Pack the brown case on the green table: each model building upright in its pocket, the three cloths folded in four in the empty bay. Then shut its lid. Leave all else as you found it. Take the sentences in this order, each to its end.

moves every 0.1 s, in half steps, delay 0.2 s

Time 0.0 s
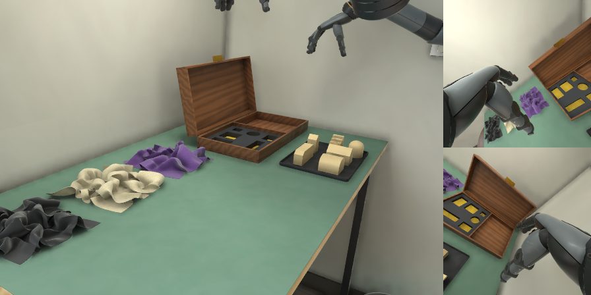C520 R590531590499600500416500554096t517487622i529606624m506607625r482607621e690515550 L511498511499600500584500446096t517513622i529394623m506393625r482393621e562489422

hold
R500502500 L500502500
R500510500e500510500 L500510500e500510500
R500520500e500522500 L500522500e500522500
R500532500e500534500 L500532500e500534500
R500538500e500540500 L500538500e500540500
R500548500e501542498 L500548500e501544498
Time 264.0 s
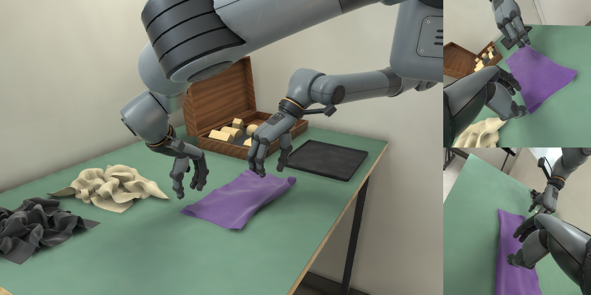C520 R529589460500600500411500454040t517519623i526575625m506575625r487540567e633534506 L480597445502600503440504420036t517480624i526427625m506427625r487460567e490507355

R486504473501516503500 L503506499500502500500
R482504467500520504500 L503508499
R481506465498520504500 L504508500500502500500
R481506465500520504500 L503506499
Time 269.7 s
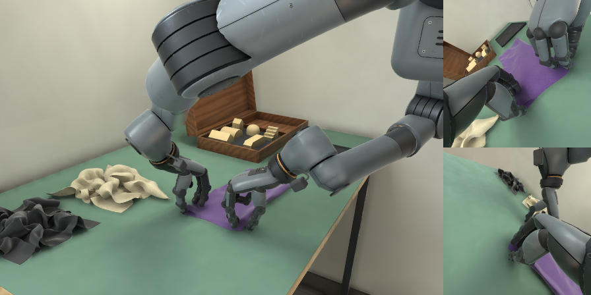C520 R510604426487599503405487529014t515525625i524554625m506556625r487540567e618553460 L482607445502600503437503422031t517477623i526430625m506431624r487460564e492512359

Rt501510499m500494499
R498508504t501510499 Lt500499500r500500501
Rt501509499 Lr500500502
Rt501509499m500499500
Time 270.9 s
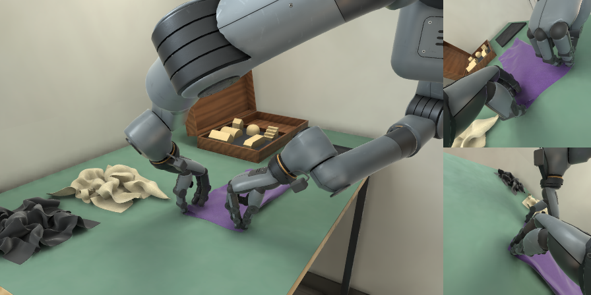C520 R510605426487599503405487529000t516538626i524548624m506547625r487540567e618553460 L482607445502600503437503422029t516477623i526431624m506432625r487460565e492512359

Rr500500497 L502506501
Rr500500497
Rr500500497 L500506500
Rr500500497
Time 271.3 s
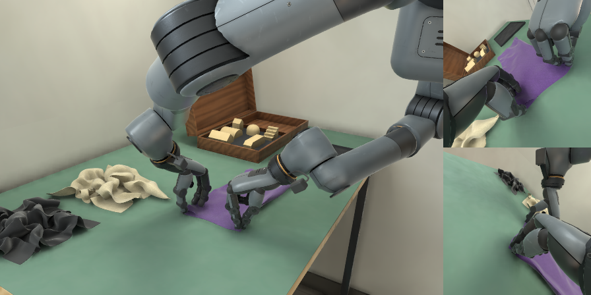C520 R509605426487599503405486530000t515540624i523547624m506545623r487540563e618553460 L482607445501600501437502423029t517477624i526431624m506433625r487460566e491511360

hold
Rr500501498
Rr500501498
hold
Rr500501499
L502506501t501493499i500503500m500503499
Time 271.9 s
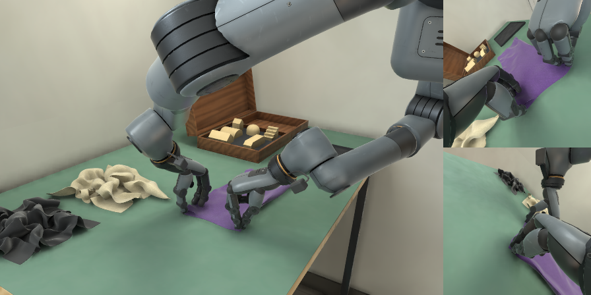C520 R509605426487599504405486530000t515540624i523547624m506545623r487541558e618553460 L482607445501600501437502423029t517477624i526431624m506433625r487460566e491511360

Rr500501499 L503506504t501483496i499508498m500507497r500499498
Rr500501499 L505506504t503473492i499513497m500511496r500500497
L504504506t503474491i499513496m500511496
L502502505i499510497m500509497r500500497
L503502504t501490496i499508498m500507498r500500497
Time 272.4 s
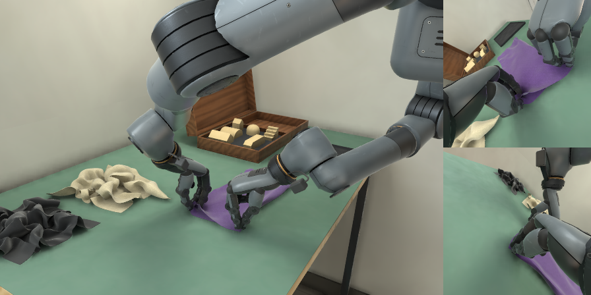C520 R509605426487599503405486530000t515540624i523547624m506545623r486543556e618553460 L483607446501600501437502423001t518458619i525440623m506441621r487460564e492512360

L505504504t501489496i499509498
L504504506t501488496i499510497m500507498r500500497
L504504506t501487495i499511497m500508498
L504506506t501486494r500499497
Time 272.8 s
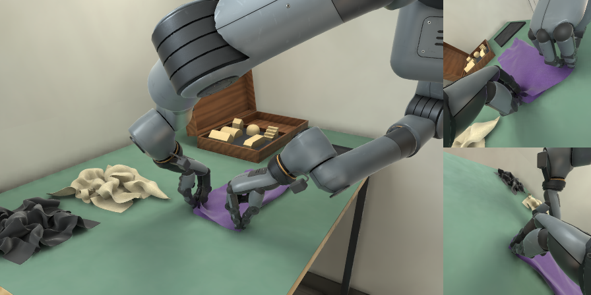C520 R509605426487599504405486530000t515540624i523547624m506545623r486543556e618553460 L483607447501600501437502423000t519456619i525441623m506445621r487460560e492512361

L505506504t501485494i499512496m500506498
Li499513496
Lt501483493m500505497r500499499
Li499514495m500505498
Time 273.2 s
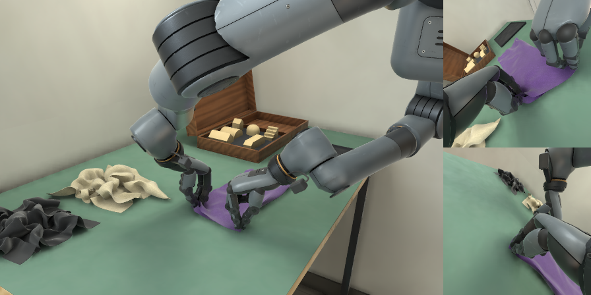C520 R509605426487599504405486530000t515540624i523547624m506545623r486543556e618553460 L484607447501600502437502423000t519457620i525442624m506449621r487459557e492512361

Lt502483493r500499499
hold
Lt502482492i499515495m500504499r500499500
hold
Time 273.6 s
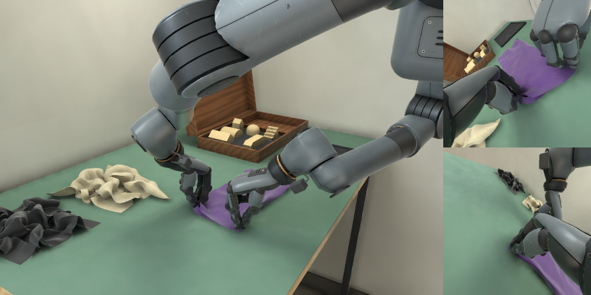C520 R509605426487599504405486530000t515540624i523547624m506545623r486543556e618553460 L484607447501600502437502423000t518456620i525442624m506453620r486457556e492512361

Lm500504498
Lt502481491i499516494m500504498
Lt502480491
Lm500504498
hold
hold
Lm500505498
hold
hold
Li499517493
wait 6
L502508501
R498498504 L500502500
R500492504 L498494499
R500482504 L499486497
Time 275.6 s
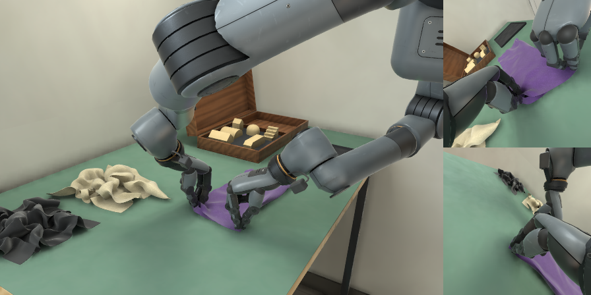C520 R509605426487599504405486530000t515540624i523547624m506545623r486543556e618553460 L484607448501600502437502423000t518456621i524442625m506454621r486457556e492512361

R501478503 L499478497t503480490
R503476499 L499474497
R503476499 L497474496
R500480500 L497478496
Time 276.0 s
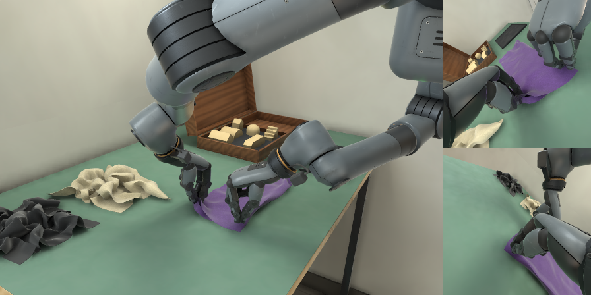C520 R509601427487599504405486530000t515541624i523547624m506545623r486543556e619553460 L484603447501600501437502423000t518456621i524442625m506454621r486457556e491510359

R499484502t502502499i500504501m500506501r500499502 L496484498
Rr500498505 L500492500
Rt501501499i500504500m500505501r500498507
R500500500t501509497i500498499m500499500r500499503
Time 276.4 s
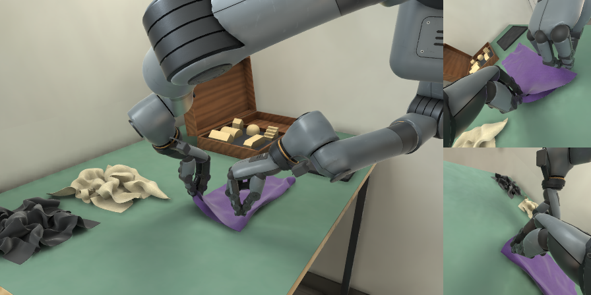C520 R510597427487599504405486530000t516540624i524550625m506548624r487542557e620553460 L483599447501600502437502423000t518456621i524442625m506454621r486457556e490508357

Rt501507498i500498499r500501498
Rt501505499i500499500m500499500r500500497
R500500500500496500500t501498500i500504501m500505501r500499500
R500500500501492498500t500487500i501513501m500512501r500499505
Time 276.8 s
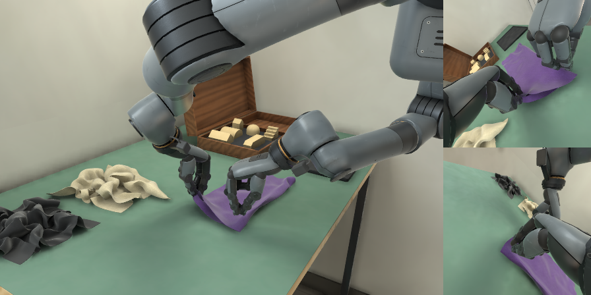C520 R510597427487599504405486530000t516541623i524552625m506550625r487541560e620553460 L483599447501600501437502423000t518456621i524442625m506454621r486457556e490507357

R501500503501488498500t501482500i502520500m500524502r500499506
R501500503501484498500t500481500m500518500r500500506
R501502503499478497500i501511499m500511499r500500503
R501500503499474497500t500495500
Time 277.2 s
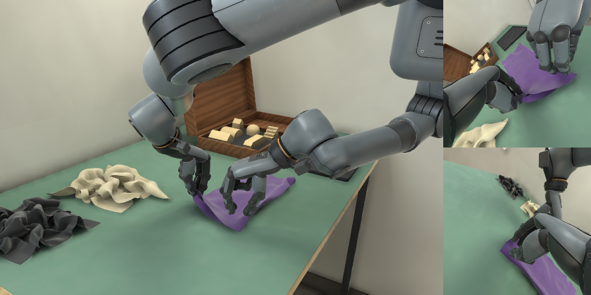C520 R510597427488599503403487523022t516528624i525566625m506567626r487540565e620553462 L483599446501600501437502423000t518456621i524442625m506454621r486457556e490507357

R500500504502472496500i500501500
R500500504502470496500e486492549
R500502504500470496500
R500500504500470496500
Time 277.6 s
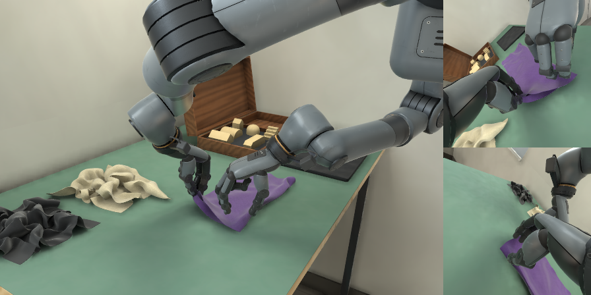C520 R510597428489599502401489503037t516520624i526573625m506573625r487540567e619553468 L483599446501600501437502423000t518456621i524442625m506454621r486457556e490507357

R500500504500470496500
R498500504500470496500
R500500504500470496500
R500500504500472496500
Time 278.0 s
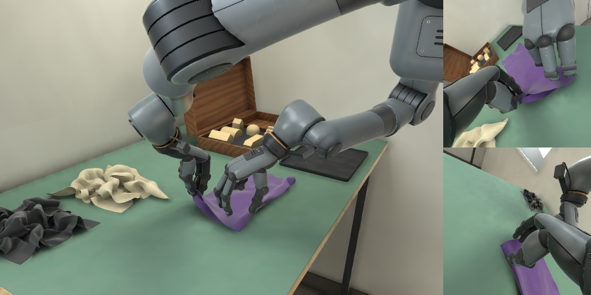C520 R510597428492600500402492480036t516520624i526573625m506573625r487540567e615550479 L483599447501600501437502423000t518456621i524442625m506454621r486457556e490507357

R500500504502472496500
R500500504502470496500
R500500504500470496500
R498500504500470496500
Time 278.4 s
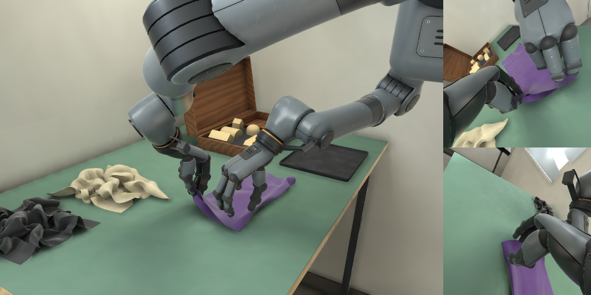C520 R510598428494600500409495458036t516520624i526573625m506573625r487540567e610547488 L483599447501600501437502423000t518456621i524442625m506454621r486457556e490507357

R498500504500470496500
R498500504500472496500
R500500504500472496500
R500500504499474497500
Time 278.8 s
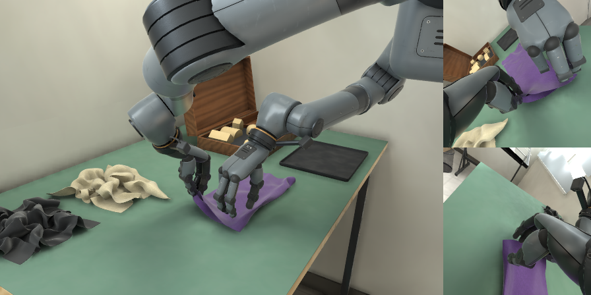C520 R510598429497600500421498438036t516520624i526573625m506573625r487540567e603542496 L483599447501600501437502423000t518456621i524442625m506454621r486457556e490507357

R498500504499476497500
R499500502501480498500
R499498502501486498500
R499500502499490497500
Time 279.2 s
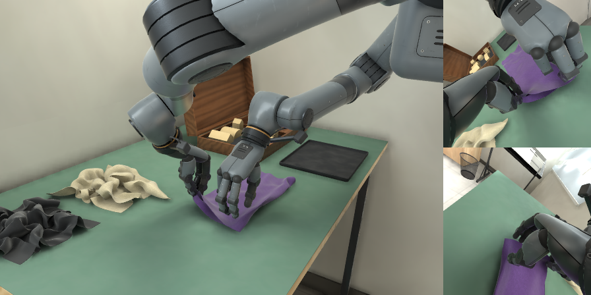C520 R510598429499600500435499424036t516520624i526573625m506573625r487540567e596536502 L483599447501600501437502423000t518456621i524442625m506454621r486457556e490507357

hold
hold
hold
R503500499500498500500
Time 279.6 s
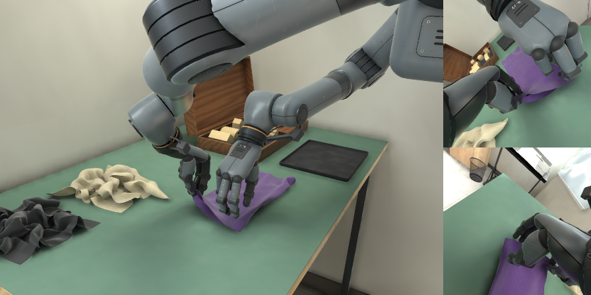C520 R510598429500600500440500420036t516520624i526573625m506573625r487540567e593533504 L483599447501600501437502423000t518456621i524442625m506454621r486457556e490507357

R504504495500494500500
R505506494499490502500
R505508494499490502500
R504514497499492502500
R504520497498494499500
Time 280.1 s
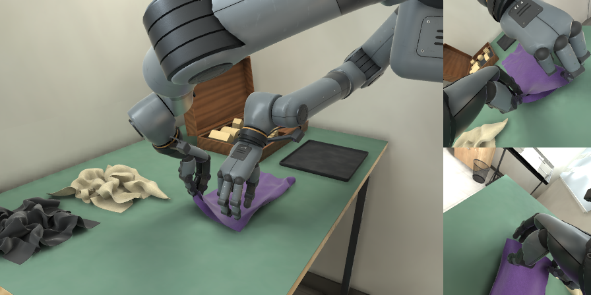C520 R511599428500600499443499418036t516520624i526573625m506573625r487540567e592533504 L483599447501600501437502423000t518456621i524442625m506454621r486457556e490507357

R503524499
R500520500
R500512500
hold
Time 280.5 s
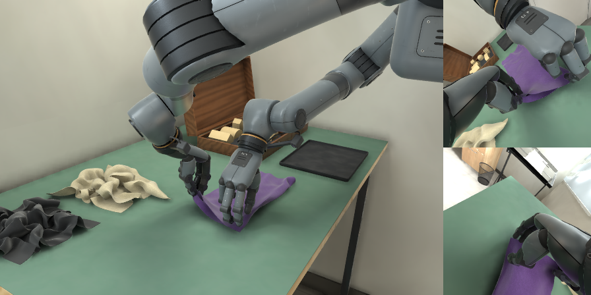C520 R511603428500600499447499415036t516520624i526573625m506573625r487540567e591533504 L483599447501600501437502423000t518456621i524442625m506454621r486457556e490507357

hold
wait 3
R500502500
R500504500
R501506498
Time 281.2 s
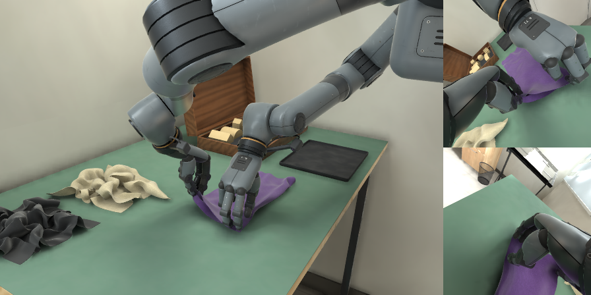C520 R511604428500600499447499415036t516520624i526573625m506573625r487540567e591533503 L483599447501600501437502423000t518456621i524442625m506454621r486457556e490507357

R502506501
R502506501
R502506501
hold
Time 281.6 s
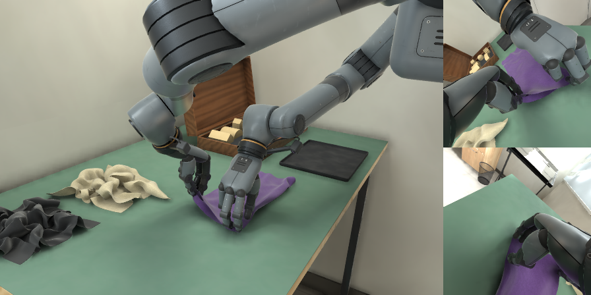C520 R511605428500600499447499415036t516520624i526573625m506573625r487540567e591534503 L483599447501600501437502423000t518456621i524442625m506454621r486457556e490507357

R502506501
hold
hold
Ri500501500
Rm500499500
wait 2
R501506503500500500500t501506500i500495500m500495500
R503506504
R504504506t500506500i499494500
R504504506t500506500i499494500m500495500
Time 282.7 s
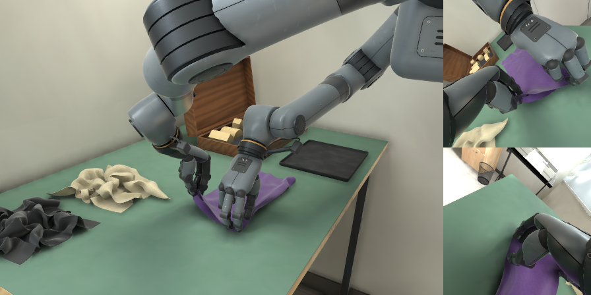C520 R511605428499600499447498415034t517521624i526571625m506571624r487540567e591534503 L484599446501600501437502423000t518456621i524442625m506454621r486457556e490507357

R505504504t500506500i499494500
R505504504t500506499i499493499m500495500
R504506506t500507499i499493499m500495500
R504504506i499493499m500495500
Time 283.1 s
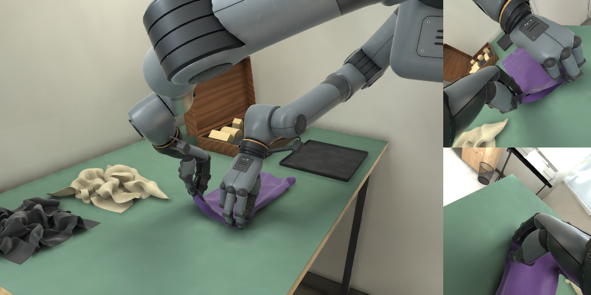C520 R512605429499600499447498415023t516526624i525565625m506566624r487540567e592534503 L483599447501600501437502423000t518456621i524442625m506454621r486457556e490507357

R504504506m500495500
R504504506t500504500i500496500m500495500
R503504508t500503500i500496500m500495500
R505506509t500504500i500496500m500495500
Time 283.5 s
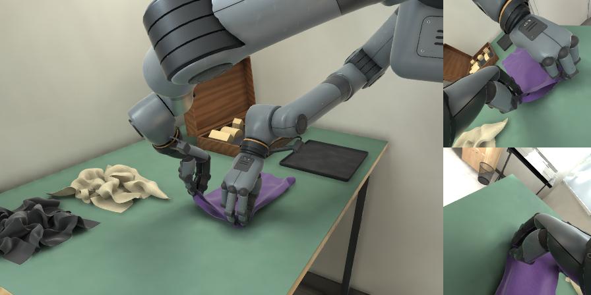C520 R513605430499600498447498415011t516532623i524558624m506561625r487540567e593533504 L483599446501600501437502423000t518456621i524442625m506454621r486457556e490507357

Rt500504500i500495500m500499500
Rt500504500i500495500
Rt500505500i500495500
Rt500506500i500497500
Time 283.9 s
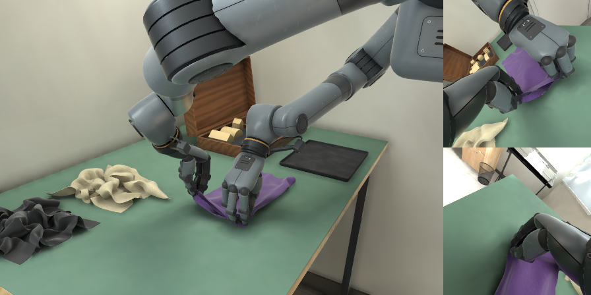C520 R513605430499600498447498415005t516535624i524554625m506559625r487540567e593533505 L483599446501600501437502423000t518456621i524442625m506454621r486457556e490507357

Rt501507500i500499499
Rt502509497i499492497m500495498
Rt503520492i499486495m500489496r500500498
Rt504530486i498481492m500485493r500500497
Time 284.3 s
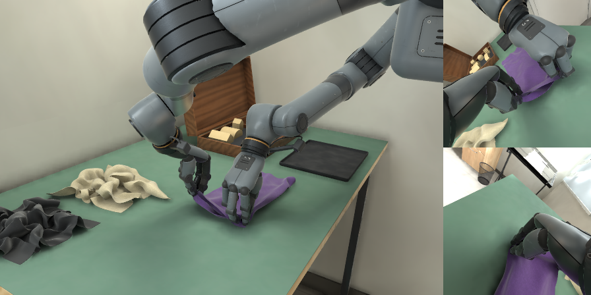C520 R513605430499600498447498415003t516537625i524554626m506559625r487540567e593533505 L484599446501600501437502423000t518456621i524442625m506454621r486457556e490507357

R501504503t505532486m500487494
Rr500500497
Rr500500497
R502504501r500500497
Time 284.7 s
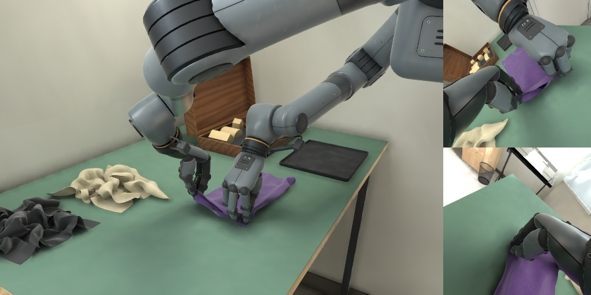C520 R513605431499600498447498415000t516537624i524551625m506554624r487540564e594533505 L484599447501600501437502423000t518456621i524442625m506454621r486457556e490507357

Rr500500497
Rr500500497
hold
Rr500501498
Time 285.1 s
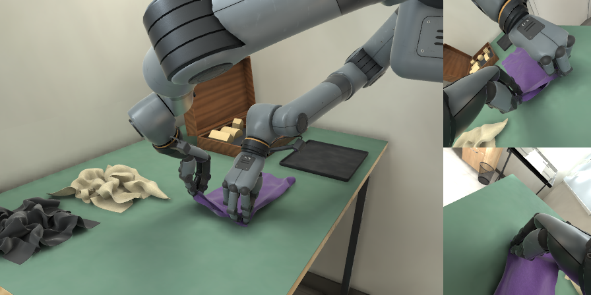C520 R513605431499600498447498415000t516537624i524551625m506554624r487540560e594533505 L483599447501600501437502423000t518456621i524442625m506454621r486457556e490507357

R500498500
R500492500r500501499
R498486499r500501499
R497480496r500501499
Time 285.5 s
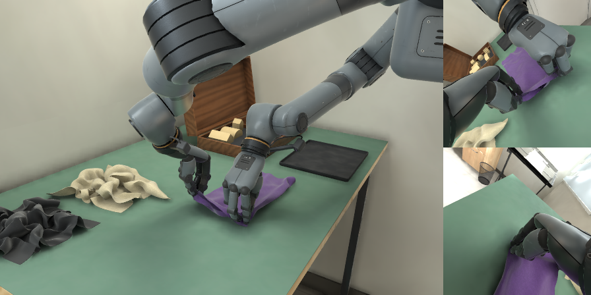C520 R513605431499600499447498415000t516537624i524551625m506554624r487541558e594533505 L483599447501600501437502423000t518456621i524442625m506454621r486457556e490507357

R498474495r500501499
R498474495r500501499
R497476496
R497478496
